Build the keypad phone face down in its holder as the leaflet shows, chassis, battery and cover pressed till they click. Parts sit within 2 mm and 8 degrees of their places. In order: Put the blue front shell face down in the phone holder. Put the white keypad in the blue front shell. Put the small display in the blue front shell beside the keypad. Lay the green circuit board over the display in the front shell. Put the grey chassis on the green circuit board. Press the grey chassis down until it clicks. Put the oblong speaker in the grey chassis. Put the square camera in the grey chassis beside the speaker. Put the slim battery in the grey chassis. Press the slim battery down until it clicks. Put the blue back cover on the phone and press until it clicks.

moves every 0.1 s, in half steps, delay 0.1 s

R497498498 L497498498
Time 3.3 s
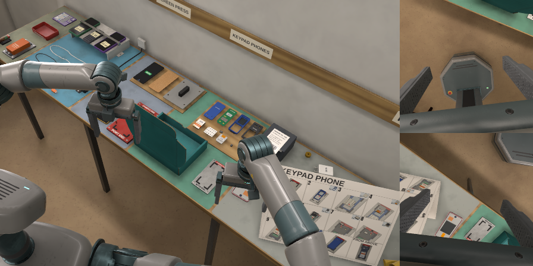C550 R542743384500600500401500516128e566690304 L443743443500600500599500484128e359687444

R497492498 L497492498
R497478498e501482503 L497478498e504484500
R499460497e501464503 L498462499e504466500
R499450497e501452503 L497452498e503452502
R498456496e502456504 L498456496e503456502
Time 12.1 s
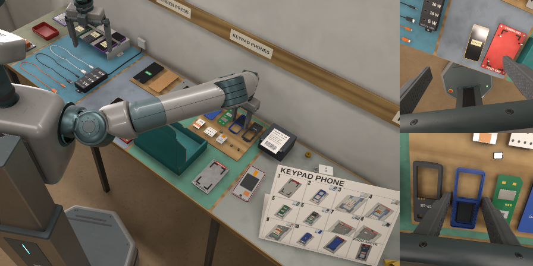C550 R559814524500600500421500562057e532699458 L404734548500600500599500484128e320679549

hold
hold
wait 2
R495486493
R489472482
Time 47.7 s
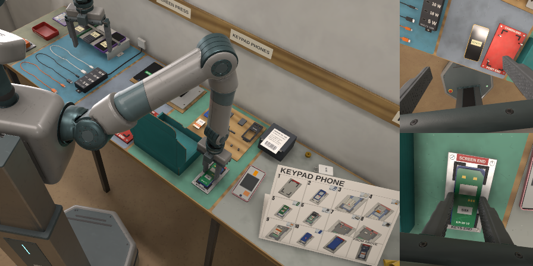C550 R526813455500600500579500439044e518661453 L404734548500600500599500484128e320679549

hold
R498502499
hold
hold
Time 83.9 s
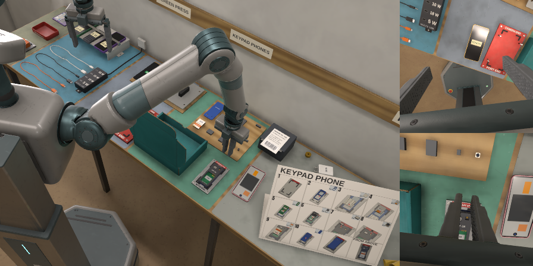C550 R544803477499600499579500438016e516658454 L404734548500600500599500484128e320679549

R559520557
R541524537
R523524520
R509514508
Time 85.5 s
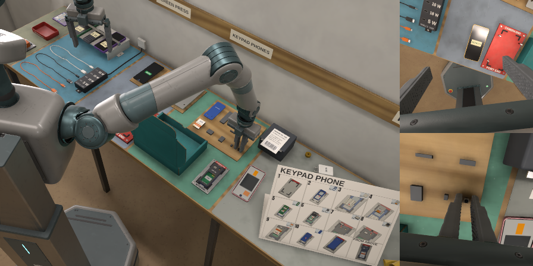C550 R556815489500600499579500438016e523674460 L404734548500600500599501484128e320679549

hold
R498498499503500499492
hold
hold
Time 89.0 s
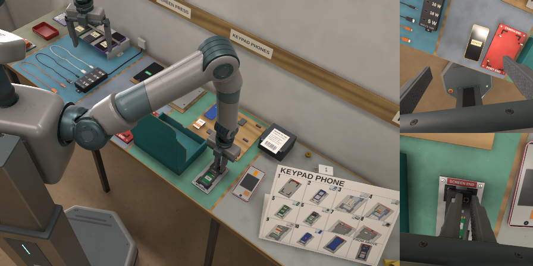C550 R535813462500600500579500439015e519663452 L404734548500600500599500484128e320679549

R499476497
hold
hold
hold
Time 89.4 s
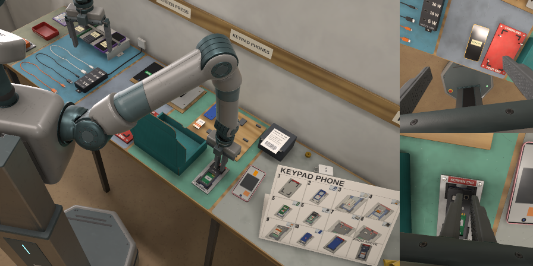C550 R535810462500600500579500439015e518660450 L404734548500600500599500484128e320679549

R498498499
hold
R496490502501500498527
R492480509
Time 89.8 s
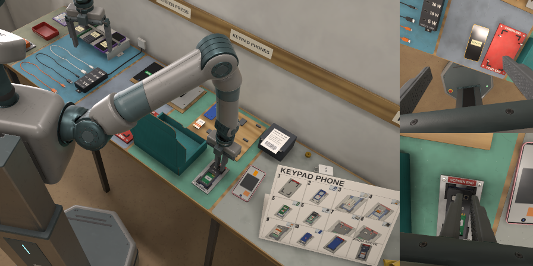C550 R535810462500600500579500439015e518660450 L404734548500600500599500484128e320679549

R485466530
R475456559
R466452587
R460456604
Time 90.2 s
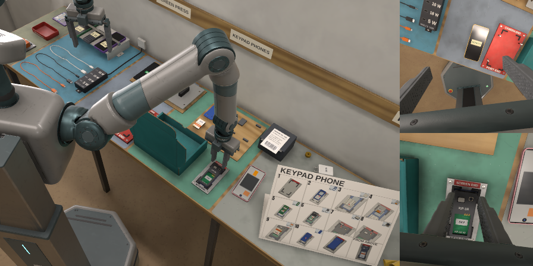C550 R533806466500600500579500439042e514656453 L404734548499600500599501484128e320679549

R460464613
R460478618
R461492619
R461506619
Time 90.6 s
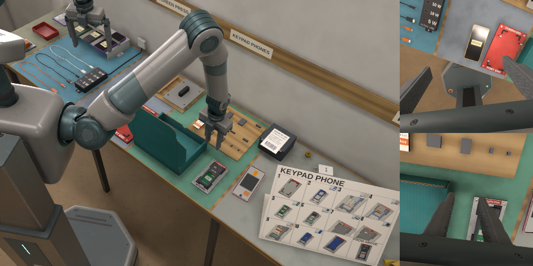C550 R526800485501600500579499439042e506651466 L404734548500600500599500484128e320679549

R461516619502500501500
R458524617e483538578
R459528610e494544561
R461528600e501544549
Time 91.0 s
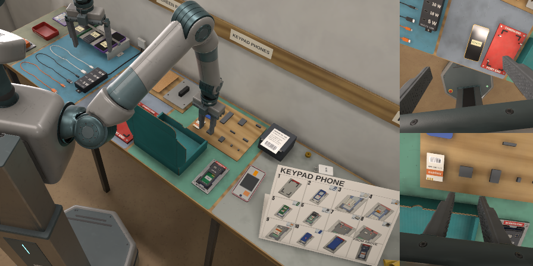C550 R520802506500600499579499439042e500655481 L404734548499600500599501484128e320679549

R469524577e503540539
R477522551e504534530
R486516529
hold
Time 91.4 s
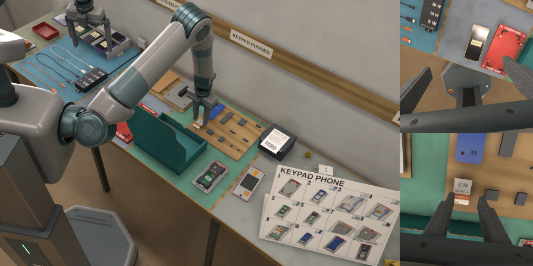C550 R514807521500600499579499439042e500661489 L404734548500600500599501484128e320679549

hold
hold
hold
R498510499
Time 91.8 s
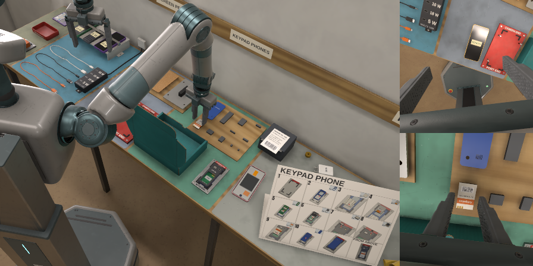C550 R513808522500600500579500439042e500663490 L404734548500600500599500484128e320679549

R498522499e516528505
R498530499e520534505
R498526499
hold
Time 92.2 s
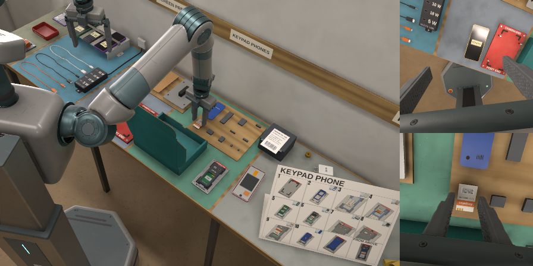C550 R513812523500600500579500439042e502666490 L404735548500600500599500484128e320679549

R498506496
hold
R497498498
hold
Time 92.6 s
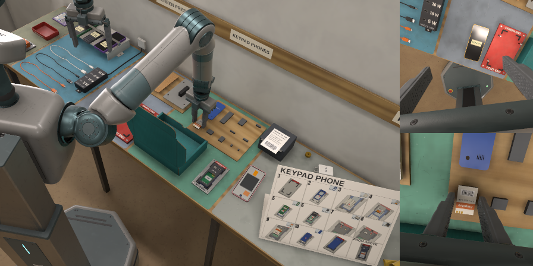C550 R513814522500600500579500439042e502667491 L404734548500600500599500484128e320679549

hold
hold
R498496499500500500489
hold
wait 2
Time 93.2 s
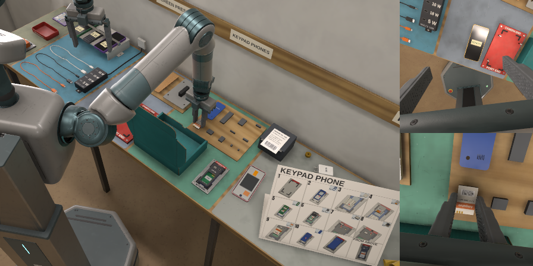C550 R513814523500600500579500439033e502667491 L404734548500600500599500484128e320679549

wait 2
R502482492500492500500e515496479
R509464484500482500500e528486452
R523444465500456500500e554480402
R535434448500432500500e574488360
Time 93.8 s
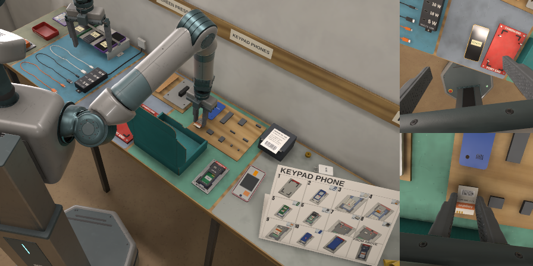C550 R514811521500600500583500444033e504666488 L404735548500600500599500484128e320679549

R539438437500414500500e577498348
R536448433500408500500
R527460433500408500500
R520470433500408500500
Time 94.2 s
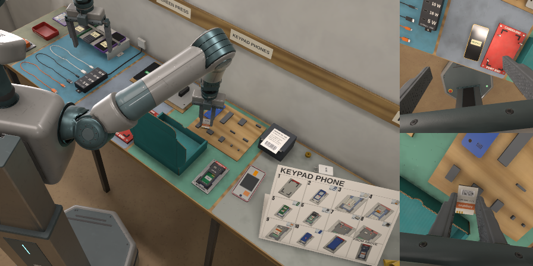C550 R521801511500600500600500490033e516664463 L405734548500600500599500484128e320679549

R515476435501410498500
R512482435499410497500
R509488436498412499500e516512428
R505492436498414499500
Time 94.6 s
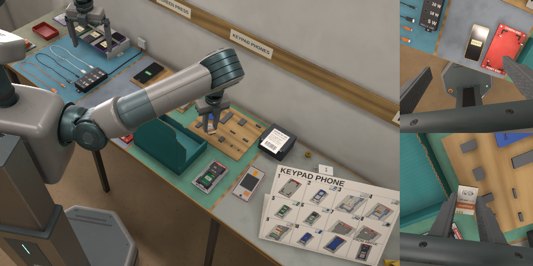C550 R524797500500600501590500543033e522665444 L404734548500600500599500484128e320679549

R503496435498418499500
R500498436500418500500
R499500437500420500500
R497504438500420500500
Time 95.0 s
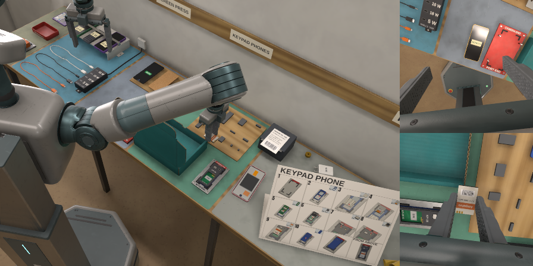C550 R525797490500600501563500577033e523666432 L404734548500600500599500484128e320679549

R495508437498420499500e498498460
R493510436498420499500
R494512434498422499500
R492514433498422499500
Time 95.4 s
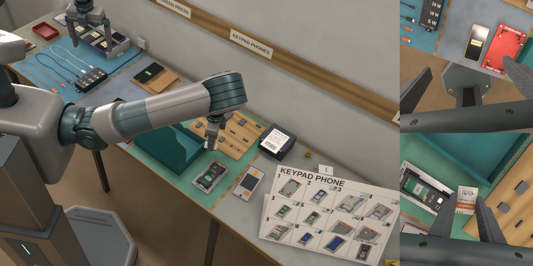C550 R525798480500600501520499598033e523666423 L404734548500600500599500484128e320679549

R492518430500422500500
R490520429500420500500
R489524427500418500500
R489528427498418499500e496498486
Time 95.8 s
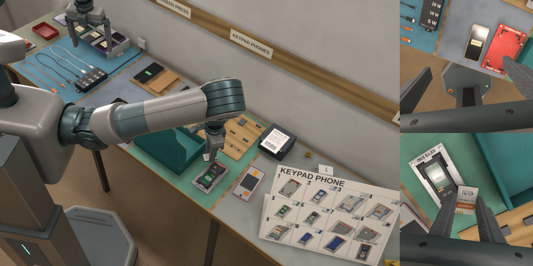C550 R524802467500600501468499595033e522666416 L404734548500600500599500484128e320679549

R489532427498420499500e500500493
R490536429498426499500e503504499
R494536443500444500500
R494532459500464500500
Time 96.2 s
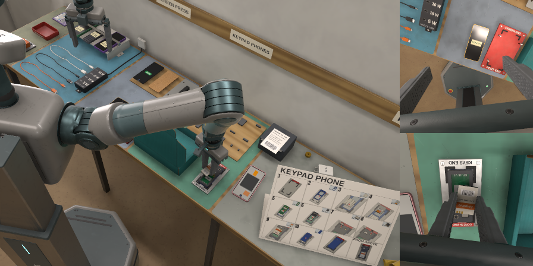C550 R523808455500600500428500570033e521665414 L404734548500600500599500484128e320679549

R496520479500482500500
hold
hold
hold
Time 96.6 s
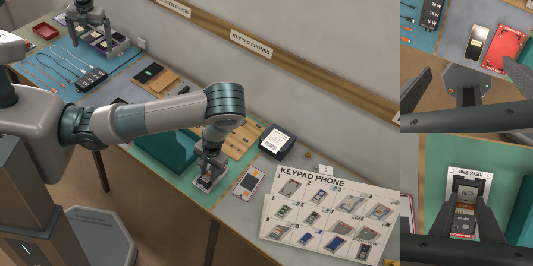C550 R523812451499600500421500561033e522667414 L404734548500600500599500484128e320679549

R498500499
R497504501
R497508501
R498508499
R498506499
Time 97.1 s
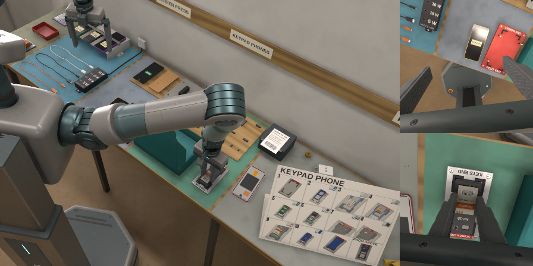C550 R522812451499600500421500561033e523668414 L404734548500600500599500484128e320679549

hold
hold
hold
R497500498500500500507
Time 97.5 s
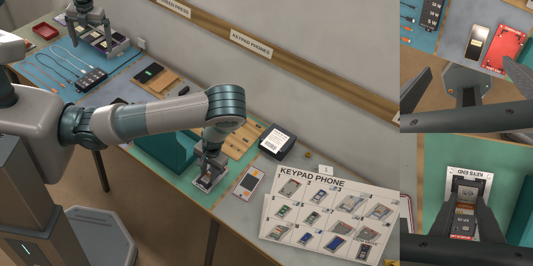C550 R523813451500600500421500561033e523669414 L404734548500600500599500484128e320679549

hold
hold
hold
R498492499
R498480499
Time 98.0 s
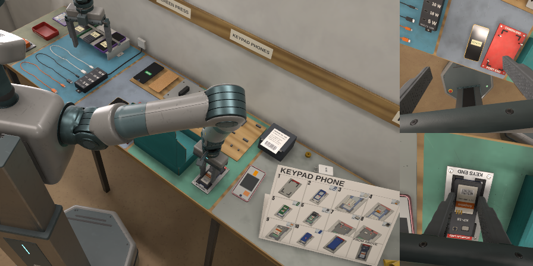C550 R523813451500600500421500561040e523669414 L404734548500600500599500484128e320679549

R498474499
hold
hold
hold
